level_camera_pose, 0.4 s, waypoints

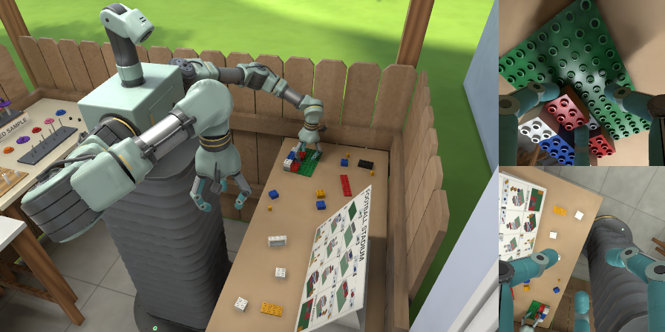R -84 533 536, 0 100 0, -89 -1 45, 60, tips 0 -38 146, 33 19 147, -33 19 146. L 211 982 1249, -10 99 -3, 89 8 -45, 57, tips 0 36 147, 32 -18 147, -32 -19 146. Base. Camera 1014, -3 64 77, 100 5 0
R479633384500600500411499545060t500500500i500500500m500500500 L553746562490599497589508455057t500500500i500500500m500500500 B500500500

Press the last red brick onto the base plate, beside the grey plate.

R479633384500600500411500545060t500501500i501499500 L553741563494600498589505455057
